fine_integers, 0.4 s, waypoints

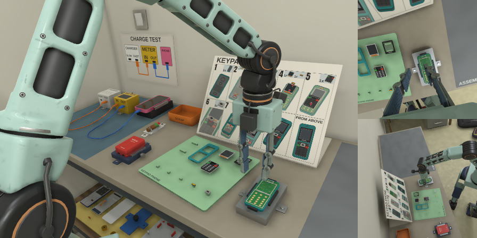R 217 -447 78, -1 0 -100, -82 -58 1, 43. Camera -275 -157 493, 88 -19 -43, -26 -96 -9
21696,-44694,7830,27846,-14462,-105,4341

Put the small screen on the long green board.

36997,-44537,6827,27365,-15422,-135,4341
